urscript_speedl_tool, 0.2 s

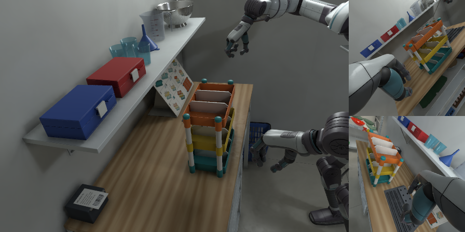R 266 552 1334, 0 100 1, -93 0 -37, 21, tips 24 29 134, 25 86 135, 9 55 93. L 222 611 601, -23 97 11, 76 25 -61, 20, tips 22 -38 153, 34 -78 154, 9 -78 154. Base. Camera 883, -6 55 83, 99 12 0

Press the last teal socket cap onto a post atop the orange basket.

halt
